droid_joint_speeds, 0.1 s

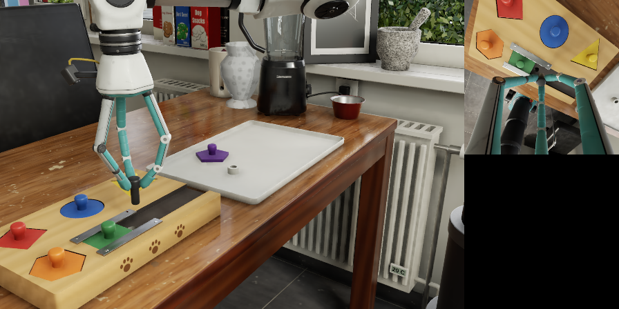R joints 59 8 -70 72 -124 93 -35, 516 91 111, -1 -1 -100, 3 -100 1, 16, tips 0 -15 199, 12 7 199, -13 7 199. Torso joints 464. Base. Camera -46 581 430, 56 -75 -35, -80 -60 0

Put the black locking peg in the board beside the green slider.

[-0.07, -0.04, -0.05, -0.12, -0.05, -0.13, -0.04, 1.00, 0.000, 0.000, 0.000, 0.000, 0.000, 0.000, 0.000, 0.000, 0.000, -0.001, 0.000, 0.000, 0.00]
